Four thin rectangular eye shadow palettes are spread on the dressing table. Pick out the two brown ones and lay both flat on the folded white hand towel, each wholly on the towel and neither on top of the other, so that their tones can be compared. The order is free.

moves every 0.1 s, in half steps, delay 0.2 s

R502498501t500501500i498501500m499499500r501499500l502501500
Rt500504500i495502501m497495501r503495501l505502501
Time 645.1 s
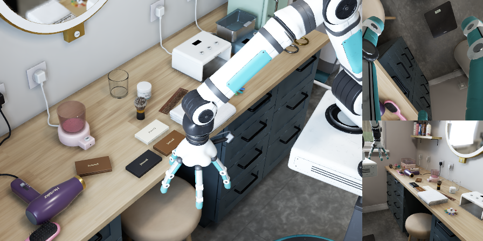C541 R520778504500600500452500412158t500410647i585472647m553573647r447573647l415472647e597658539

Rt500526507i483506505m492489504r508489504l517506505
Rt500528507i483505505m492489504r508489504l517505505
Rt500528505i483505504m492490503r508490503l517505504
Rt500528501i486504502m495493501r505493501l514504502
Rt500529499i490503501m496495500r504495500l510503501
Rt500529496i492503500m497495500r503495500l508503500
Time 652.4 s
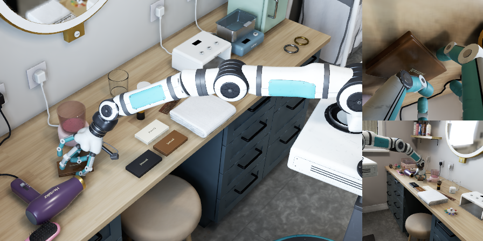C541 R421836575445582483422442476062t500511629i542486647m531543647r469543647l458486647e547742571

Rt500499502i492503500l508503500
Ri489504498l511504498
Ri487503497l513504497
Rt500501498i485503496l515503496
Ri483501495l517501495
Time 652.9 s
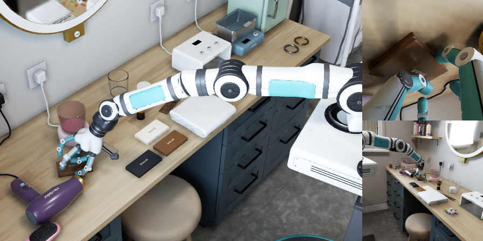C541 R421837575445582483422443476061t500510632i539489648m531543647r469543647l461489648e547742571

Ri483500495l517499495
Rt500500499i482498495l518497495
hold
hold
hold
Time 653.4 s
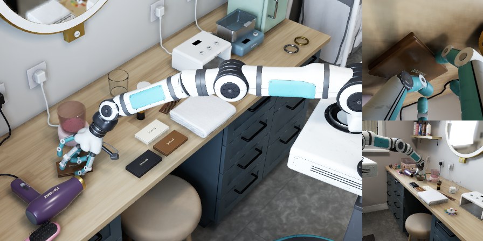C541 R421837575445582483422442476062t500511629i538488648m531543647r469543647l462487648e547742571

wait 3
R504500501
hold
hold
R506488499
R506472499
R503450500
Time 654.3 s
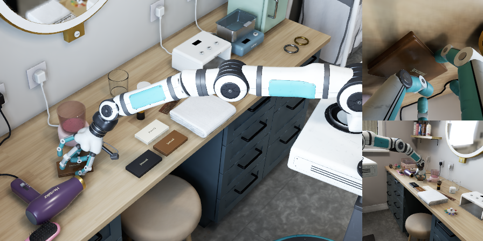C541 R421836575445582483422442476062t500511629i538487648m531543647r469543647l462487648e547742571

R503436500
R504444501
R504464501
R503482503
hold
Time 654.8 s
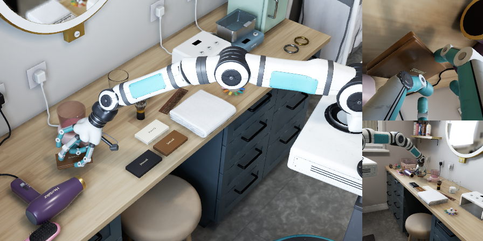C541 R421825575445582483422442476062t500511629i538486648m531543647r469543647l462486648e547730571

R503496500
hold
hold
hold
R511488506500494500500
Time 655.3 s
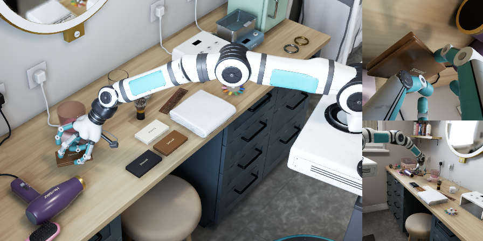C541 R421823575445582483422443476062t500511629i538486648m531543647r469543647l462486648e547729571

R523478513500488500500
R541472526500488500500
R560474537500488500500
R577482548500486500500
R589492555500486500500
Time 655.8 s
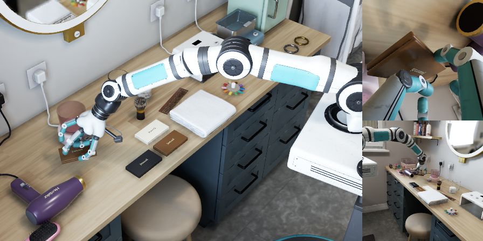C541 R425820578446582480423443471062t500511629i538486648m531543647r469543647l462486648e548721573

R592498558500488500500
R592498558500488500500
R592498558498486499500
R592500558498486499500
R592500558500486500500
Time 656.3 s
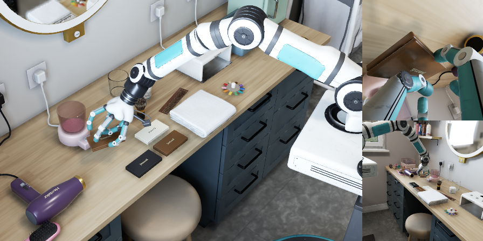C541 R449818593448582474428442462062t500511629i538486648m531543647r469543647l462486648e557703583

R592498558501486498500
R592498558501488498500
R592500558500488500500
R590498561500486500500
R586498566500486497500
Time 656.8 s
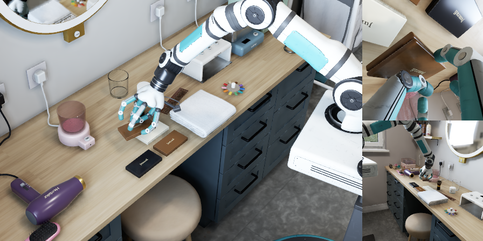C541 R474818609452582467433442453062t500511629i538486648m531543647r469543647l462486648e566694594

R583496569500488497500
R581496572500488500500
R577496574500486500500
R574496577500486500500
R572496580500488500500
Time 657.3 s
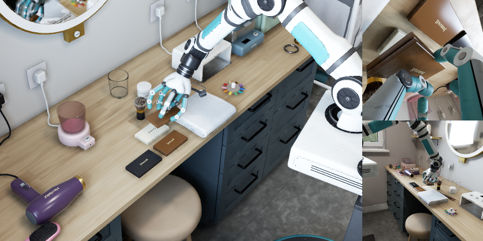C541 R497818627457582462439442445062t500511629i538486648m531543647r469543647l462486648e577691606

R570498579501488498500
R562510572501486498500
R554522560500488500500
R535530539500494500500
R517532517
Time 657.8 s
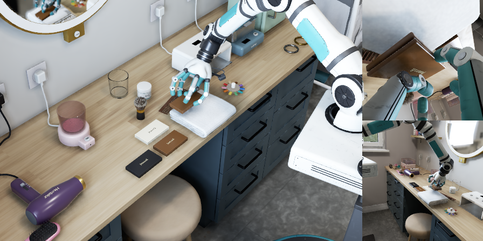C541 R517819648462582457447442438062t500511629i538486648m531543647r469543647l462486648e585696618

R505528504
R501522498
R501510498
hold
hold
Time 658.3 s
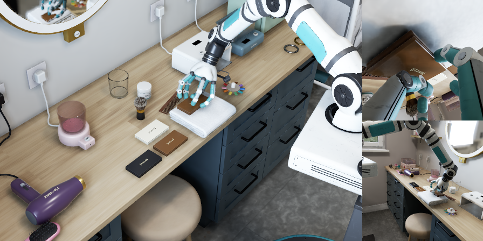C541 R522827654464582455448442437062t500511629i538486648m531543647r469543647l462486648e587703623

hold
hold
hold
R498500496
hold
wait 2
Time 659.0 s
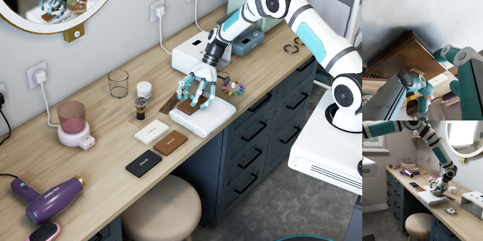C541 R521827654463582456448442437062t500511629i538486648m531543647r469543647l462486648e586704623

Rt500501499i507498500l493498500
Ri511497500l489497500
Ri511496500l489496500
Ri507498500l493498500
Rt500500501i500501499l501501499
Rt500499501i497502499l503503499
